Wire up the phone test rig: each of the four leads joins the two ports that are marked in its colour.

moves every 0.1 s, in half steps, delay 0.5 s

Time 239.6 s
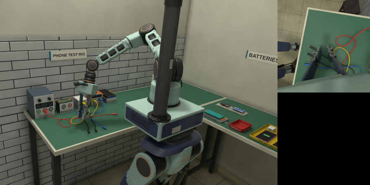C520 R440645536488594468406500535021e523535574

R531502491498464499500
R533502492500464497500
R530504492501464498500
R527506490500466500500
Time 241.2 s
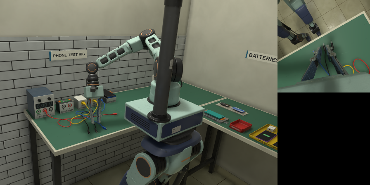C520 R459648531514594469410500457021e523540575

R499548502e486532502
R500542500e489528502
R500532500
R499520502
R499510502
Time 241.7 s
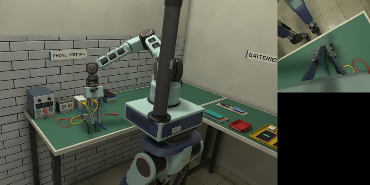C520 R459651531515594469410500457021e522544575

R500508500
hold
R500510500
hold
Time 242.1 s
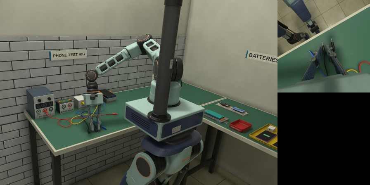C520 R459660531515594469410500457021e520549576

hold
R500510500500500500490
R500510500500500500490
R500510500500500500490
R500510500500502500492
R500508500500502500494
R500508500500500500495
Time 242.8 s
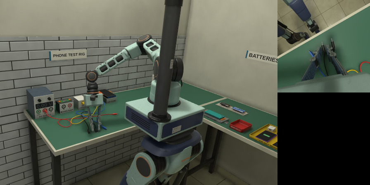C520 R459660531514594469410500457021e520548576

R500508500500500500495
hold
R499494502500504500500
R492468504500514500500
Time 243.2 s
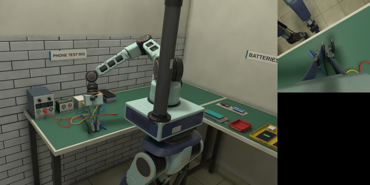C520 R458660531514594469409500458010e520548576

R483450507500524500500
R477454508500532500500
R476470510500536500500e519486501
R475480511500538500500e514490501
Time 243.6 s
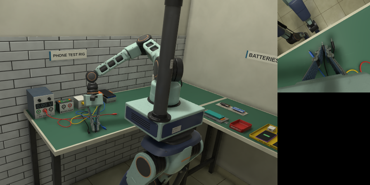C520 R458660531514594469409500458010e520548576

R475488511500536500500
R473490510499536502500
R473492510499538502500
R475492511500538500500
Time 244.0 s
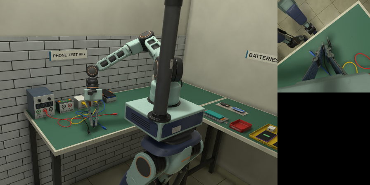C520 R454651533508594468403500477010e524542576

R475492511500538500500
R476494510500536500500
R474494508499536502500e498488496
R474492508500536503500e501484496
